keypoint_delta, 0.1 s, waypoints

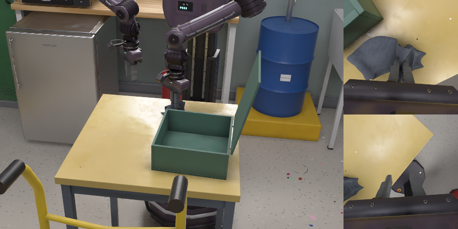R -152 751 1631, 1 100 -1, -56 1 83, 39. L 33 800 1467, 1 100 0, -67 1 74, 7. Base. Camera 862, 1 50 87, 100 -3 0

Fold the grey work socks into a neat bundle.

R501500499499500502499499502 L532445467501500498495500504 B500500500
